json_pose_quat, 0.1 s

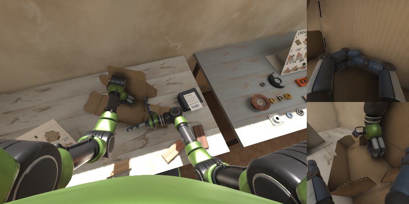R 416 113 90, 40 90 -17, 91 -41 -2, 126, tips 0 -103 127, 12 103 128, -12 102 129. L 514 162 0, -14 -44 -89, 15 88 -46, 0, tips 0 -1 124, 12 -3 128, -12 -4 127. Base. Camera 89 0 902, 44 1 -90, 2 -100 0
{"right": {"position": [0.416, 0.113, 0.090], "rotation": [0.354, -0.646, -0.412, -0.536], "gripper": 0.126, "thumb": [0.000, -0.103, 0.127], "index": [0.012, 0.103, 0.128], "middle": [-0.012, 0.102, 0.129]}, "left": {"position": [0.514, 0.162, 0.000], "rotation": [0.050, -0.091, -0.967, 0.233], "gripper": 0.000, "thumb": [0.000, -0.001, 0.124], "index": [0.012, -0.003, 0.128], "middle": [-0.012, -0.004, 0.127]}, "base": [0.000, 0.000, 0.000]}

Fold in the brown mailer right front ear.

{"right": {"position": [0.404, 0.109, 0.072], "rotation": [0.346, -0.639, -0.456, -0.514], "index": [0.012, 0.102, 0.128], "middle": [-0.012, 0.103, 0.128]}, "left": {"position": [0.511, 0.163, -0.011], "rotation": [0.058, -0.088, -0.966, 0.235], "thumb": [0.000, -0.002, 0.124], "index": [0.012, 0.002, 0.127], "middle": [-0.012, 0.002, 0.127]}}
